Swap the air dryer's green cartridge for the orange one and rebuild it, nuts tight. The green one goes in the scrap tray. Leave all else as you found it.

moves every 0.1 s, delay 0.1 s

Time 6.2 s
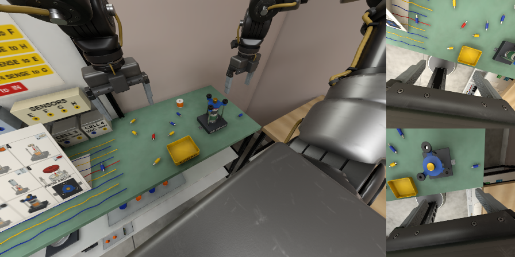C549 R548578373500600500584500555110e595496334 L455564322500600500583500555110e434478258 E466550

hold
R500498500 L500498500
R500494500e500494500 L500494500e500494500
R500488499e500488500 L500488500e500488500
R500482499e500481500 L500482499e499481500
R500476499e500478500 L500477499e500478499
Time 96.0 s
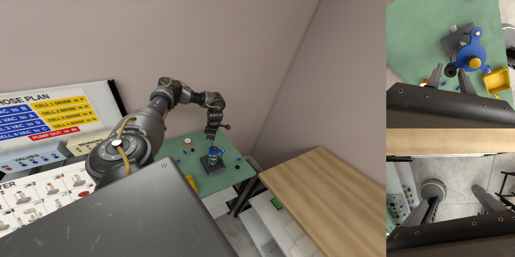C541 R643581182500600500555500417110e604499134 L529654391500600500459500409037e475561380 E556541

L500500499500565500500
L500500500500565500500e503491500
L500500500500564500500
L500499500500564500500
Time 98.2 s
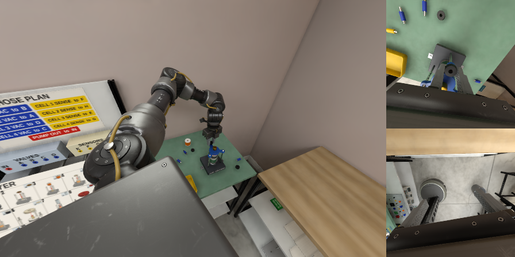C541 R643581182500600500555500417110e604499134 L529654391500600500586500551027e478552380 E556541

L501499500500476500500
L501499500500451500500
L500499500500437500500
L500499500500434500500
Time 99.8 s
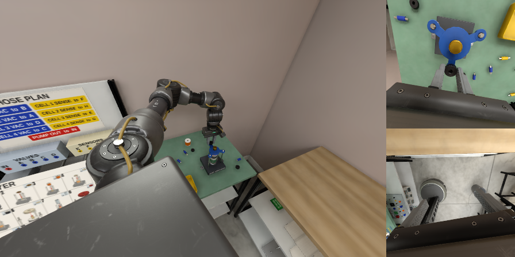C541 R643581181500600500555500417110e604499134 L529654391500600500409500459027e474562380 E556541

L502499498500435500500
L502499498500436500500e501500500
L502499499500436500500e502498500
L502499499500435500500
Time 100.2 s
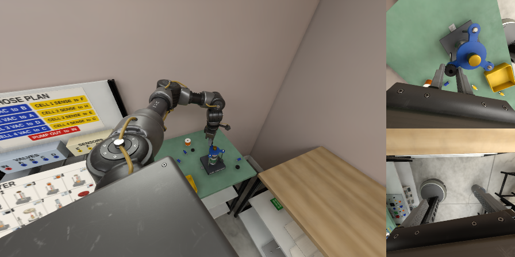C541 R643581182500600500555500417110e604499134 L529653391500600500472500404027e474563380 E556541

L502499499500435500500e502500500
L502499499500435500500e501499500
L502499500500435500500e501497500
L502499500500440500510
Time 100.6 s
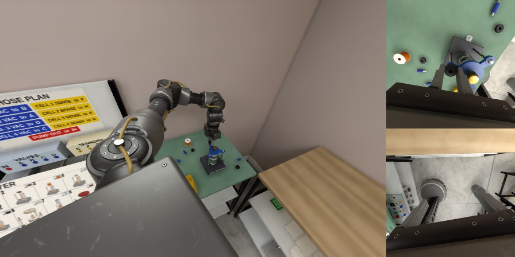C541 R643581182500600500555500417110e604499134 L529654391500600500557500418027e474563380 E556541

L502499500500460500509
hold
L501500500500496500500
L500500500500504500500
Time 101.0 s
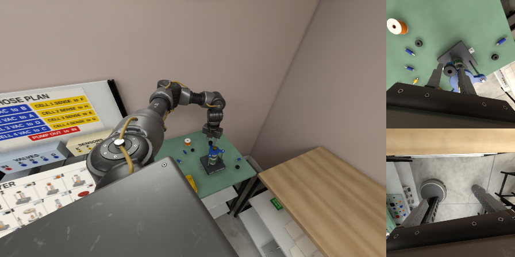C541 R643581182500600500555500417110e604499134 L529653391500600500587500452036e474563380 E556541

L499500500500524500500
L499500500500547500500e503493501
L500500500500561500500
L500500500500564500500
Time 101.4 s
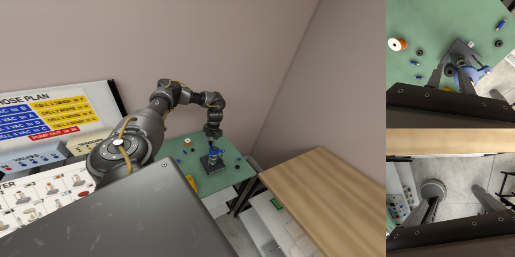C541 R643581182500600500555500417110e604498134 L529653391500600500562500421036e474562380 E556541

L500500500500565500500
L500500500500566500500e502493500
L500499500500565500500
L499500499500565500500
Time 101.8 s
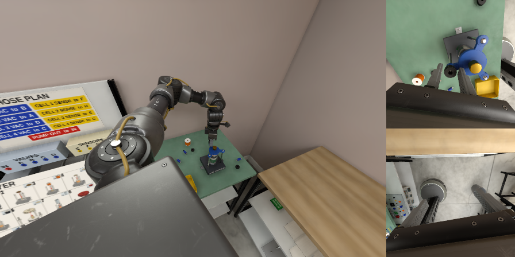C541 R643581182500600500555500417110e604499134 L529653391500600500479500402036e475560380 E556541

L500500499500564500500e504491501
L500500500500565500500
L500499501500565500500
L500500500499565500500
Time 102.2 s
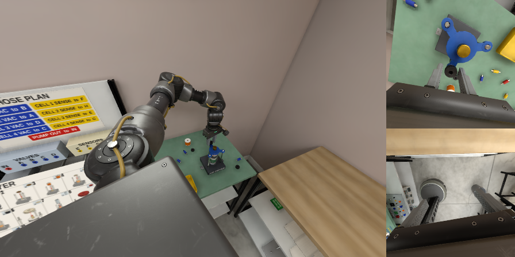C541 R643581182500600500555500417110e604499134 L529653391500600500412500453036e476556380 E556541

L500500500500564500500e504491500
L500500500500564500500
L500499500500565500500
L500500499500565500500
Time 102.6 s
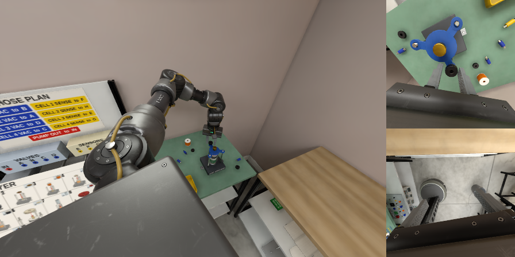C541 R643582182500600500555500417110e604499134 L529654391500600500407500537036e478554380 E556541

L500499500500565499500
L499500500500565500500
L500500500500565500500e500501500
L501500500499565500500
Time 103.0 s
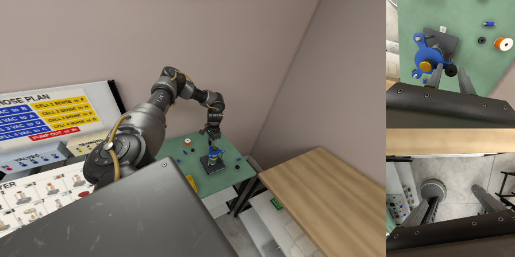C541 R643582182500600500555500417110e604499134 L529654391500600500469500595036e478551380 E556541

L499500500499565500500e499502500
L500499500500565500500e499502500
L500500500500565500500
L500500500500561500464
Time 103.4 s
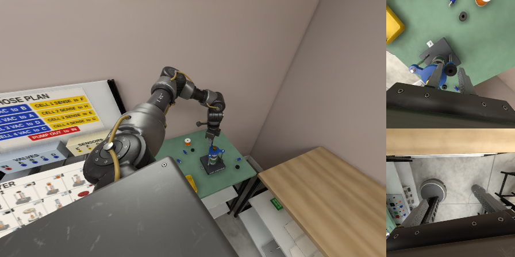C541 R643581182500600500555500417110e604498134 L529653391500600500553500585036e478551380 E556541

L500500500500540500500
L500500499500517500500
hold
hold
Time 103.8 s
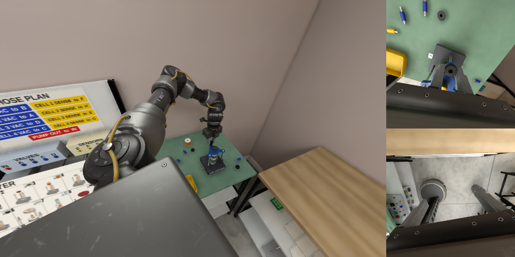C541 R643581182500600500555500417110e604498134 L529653391499600500586501551027e479550380 E556541

hold
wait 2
L501500500500476499500
L501500500500452499500
L500499500500437500500e495506502
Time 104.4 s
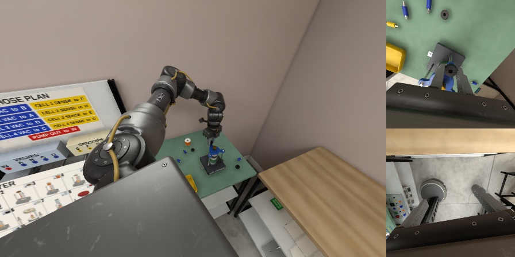C541 R643581182500600500555500417110e604498134 L529653391499600500574500567027e479551380 E556541

L500499500500435500500
L500499500500435500500
L500499500501435500500
L500499499501435500500
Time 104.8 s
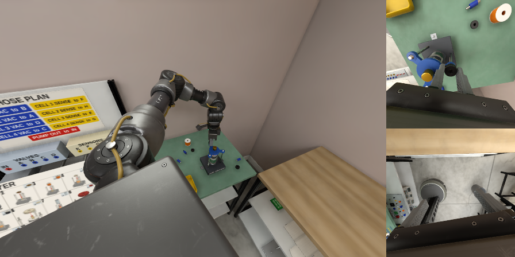C541 R643581182500600500555500417110e604499134 L529654391500600499498501600027e477554380 E556541

L500500499500435500500e497505500
L500500499500436500500
L500500499501435500500
L500500498500435501500
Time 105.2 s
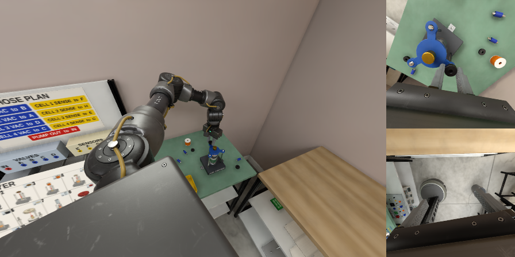C541 R643581182500600500555500417110e604499134 L529653391500600500422500563027e476557380 E556541

L501500498500435501500
L501500498500435501500
L501499498500435501500e499505499
L501499498500436501500
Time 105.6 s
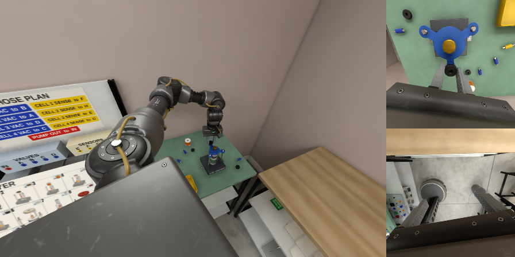C541 R643581181500600500555500417110e604499134 L529653391500600500402500480027e475560380 E556541

L501499498500436501500
L502499498500435500500
L502499498500435500500e502499500
L502499499500435500500
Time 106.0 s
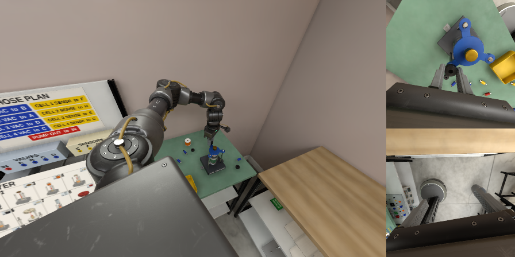C541 R643581182500600500555500417110e604499134 L529653391500600500452500412027e474563380 E556541

L502499499500435500500e502499500
L503499499500435500500e502498500
L503499499500435500500
L503500500500436500500e500501499
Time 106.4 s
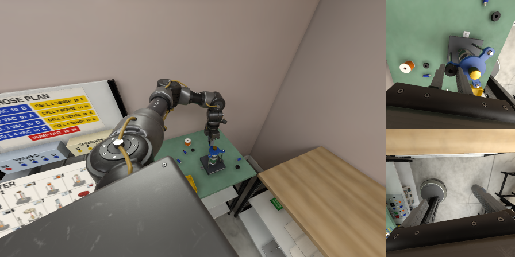C541 R643581182500600500555500417110e604498134 L529653391499600500537500407027e474562380 E556541

L502500500500440500510
L502500500500460500500
L502500500500482500500
L501500500
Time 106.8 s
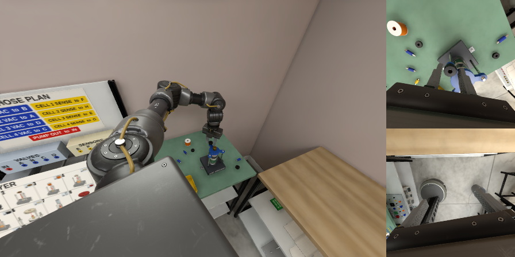C541 R643582182500600500555500417110e604499134 L529654391500600500587500450037e474564380 E556541

L500500500500504500500
L499500500500524500500
L499500500500547499500
L500500500500561499500e500492501
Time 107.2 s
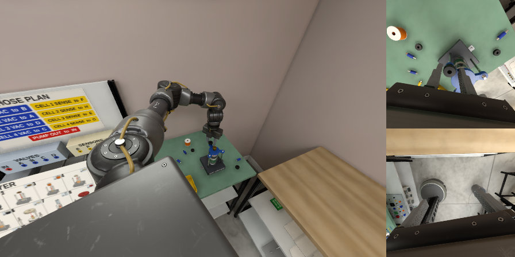C541 R643582182500600500555500417110e604499134 L529654391499600500576500436037e474564380 E556541

L500499500500564500500
L500499500500565500500
L500500500500565500500
L500500500500565500500e503492500
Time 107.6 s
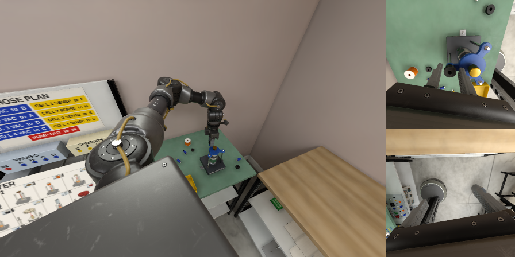C541 R643581182500600500555500417110e603499134 L529653391500600500501500400037e474561380 E556541

L500500500500565500500
L499499500500565500500
L500500500500565500500
L500500500500565500500e503490499
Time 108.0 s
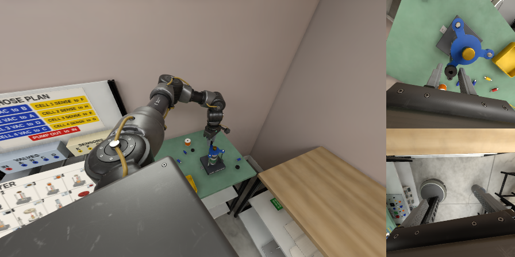C541 R643582182500600500555500417110e604499134 L529653391500600500424500435037e475558380 E556541

L500500500500565500500
L500499500500565500500
L500500499500565500500
L500500500500564499500
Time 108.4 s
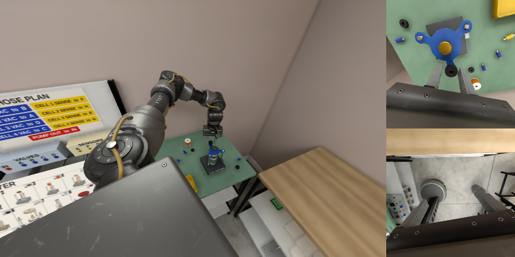C541 R643581182500600500555500417110e604499134 L529653391499600500401499517037e477555380 E556541

L500500500500564499500e502489500
L499500500500565500500
L500499500500565500500e502495500
L500500500500564500500
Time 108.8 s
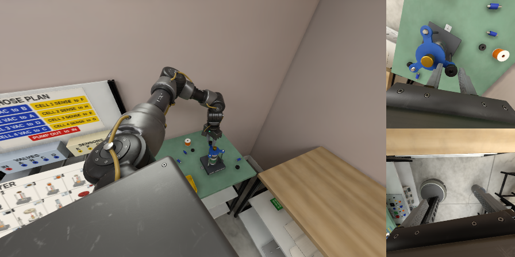C541 R643582182500600500555500417110e604499134 L529654391500600500450500587037e478552380 E556541

L500500500500564500500e499503500
L500500500500565500500
L500500500499565500500
L500499500500565500500e500500500
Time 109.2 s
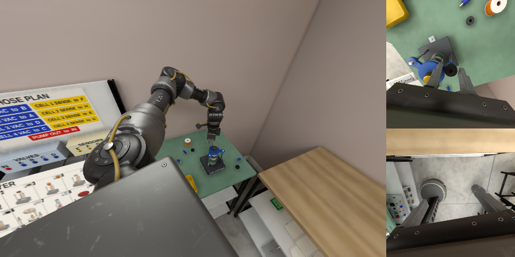C541 R643581182500600500555500417110e604499134 L529653391500600500533500594037e478552380 E556541

L500500500500561500463
L499500499500540500500
L500500500500518500500
hold
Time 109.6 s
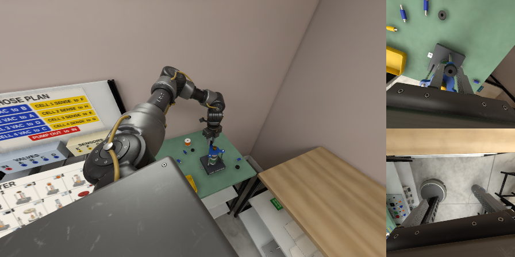C541 R643581182500600500555500417110e604499134 L529653391500600500585500552027e478551380 E556541

hold
hold
L501499500500476500500
L501499500500452500500
L501499500500437500500
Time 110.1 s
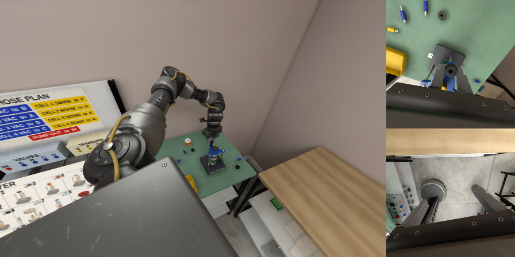C541 R643581182500600500555500417110e604499134 L529653391500600500585500553026e478552380 E556541

L500499500500435500500
L500499500500434500500
L500499500500435500500e497507501
L500499499500436500500
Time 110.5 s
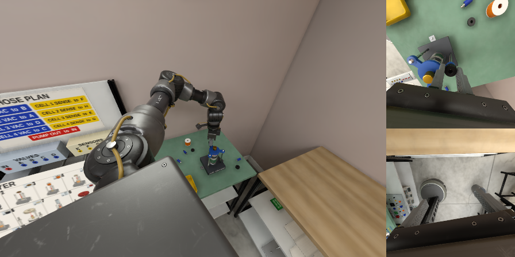C541 R643581182500600500555500417110e604499134 L529653391500600500508500600026e476555380 E556541

L500499499500436500500
L500498499500435500500
L501498499500435500500e498506500
L501498499500435500500
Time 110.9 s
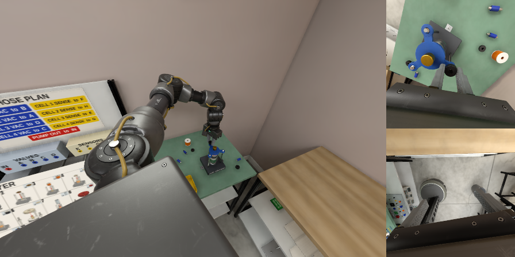C541 R643581181500600500555500417110e604499134 L529653391500600500429500571026e475558380 E556541

L501498499500435500500
L501498498500435500500e499503500
L501498498500435500500
L501498498500435500500
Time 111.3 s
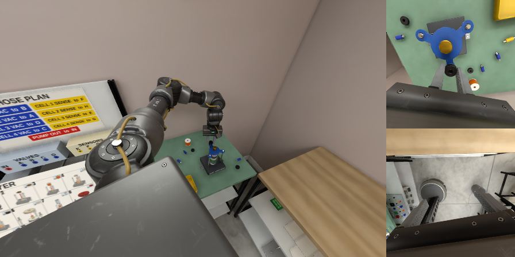C541 R643581181500600500555500417110e604499134 L529653391500600500400500491026e474561380 E556541

L502497498500435500500e500502500
L502497499500436500500
L502497499500435500500e501501500
L502497499500435500500e501500500
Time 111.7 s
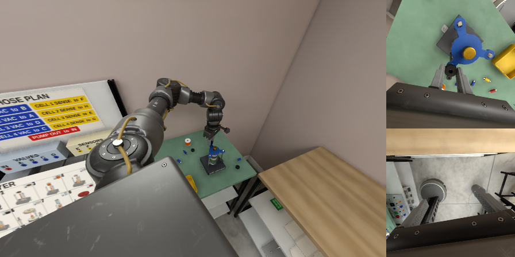C541 R643581181500600500555500417110e604499134 L529653391500600500443500418026e474562380 E556541

L502497499500435500500e502494500
L502497499500435500500
L502497499500435500500e501498500
L502497500500435500500e501499500
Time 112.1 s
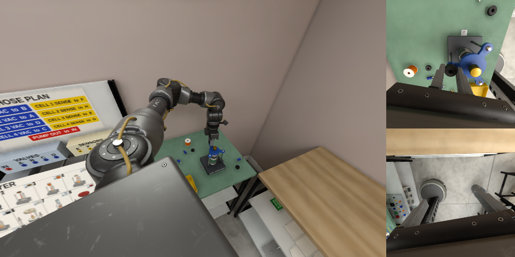C541 R643582182500600500555500417110e604499134 L529653391500600500526500403026e474562380 E556541

L502497500500439500500
L502497500500460500500
L500500500500482500500
hold
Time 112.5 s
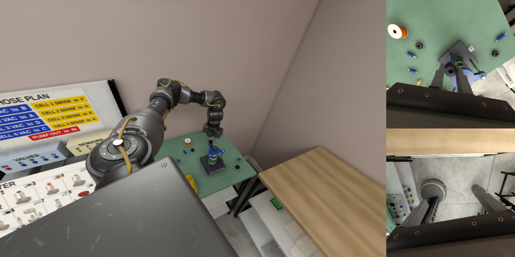C541 R643581182500600500555500417110e604499135 L529652391500600500586500449026e474562380 E556541

hold
hold
L500499499500500500500
L500498500
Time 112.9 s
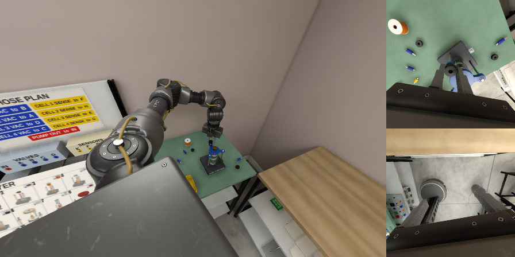C541 R643581182500600500555500417110e604499134 L529652391500600500587500451026e474562380 E556541

L498492503500501500500
L494486509500504500500e495487501
L485489523500510500500e492483501
L476500536500517500500e491488501
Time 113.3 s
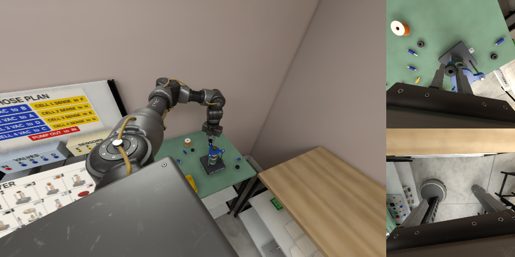C541 R643581182500600500555500417110e603499134 L528650392500600500586500450026e473560380 E556541

L471517543500522500500
L471532544500524500500
L475545538500525500500
L480553530501525500500
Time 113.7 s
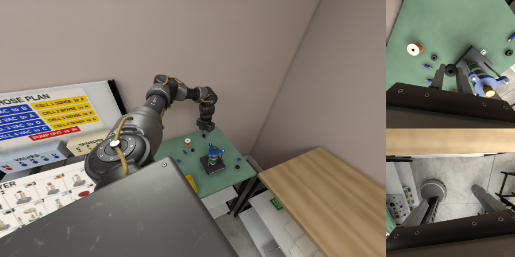C541 R643581182500600500555500417110e604499134 L519654407500600499570500429026e471560380 E556541

L486559521501526500500
L491559513501524500500
L496551506501517500500
L498540502501509499500
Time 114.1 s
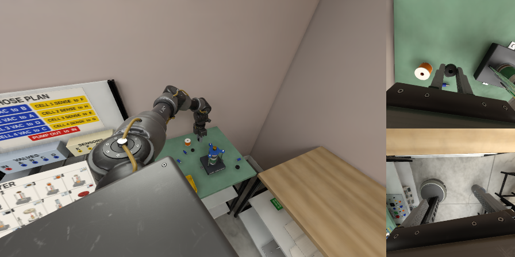C541 R643581182500600500555500417110e604499134 L512676417499600499543499410026e479572378 E556541

L500523500501504499500
hold
L500501500500500500500
L500500499
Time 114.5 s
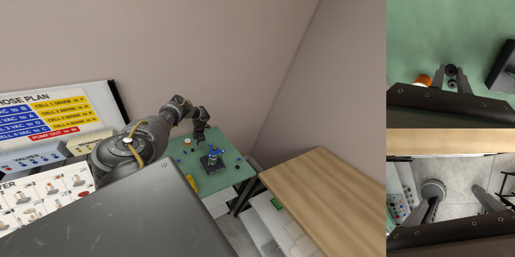C541 R643581182500600500555500417110e604499134 L512687417500600500535500406026e483580376 E556541

hold
hold
hold
L499508500
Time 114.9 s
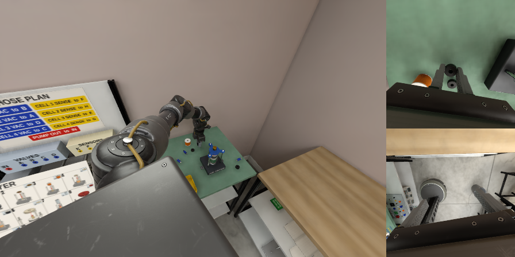C541 R643581182500600500555500417110e604499134 L512687417500600500535500406026e483580376 E556541

L499516500
L499518500
L500513500500500500516
hold
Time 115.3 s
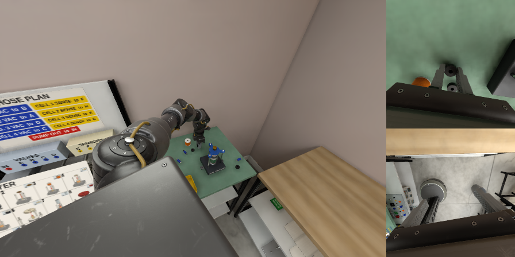C541 R643581182500600500555500417110e604499134 L512691417500600499535500406026e486584374 E556541

hold
hold
hold
hold
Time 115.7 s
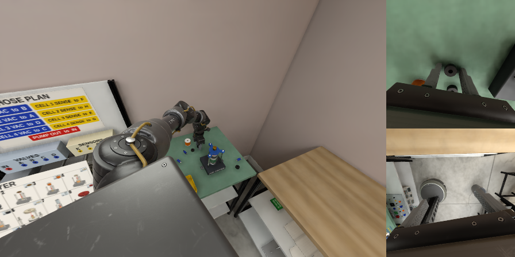C541 R643581182500600500555500417110e604499134 L512693417500600499535500406042e487586373 E556541

hold
L500489500
L501476499500499500500
L502460497500495500500
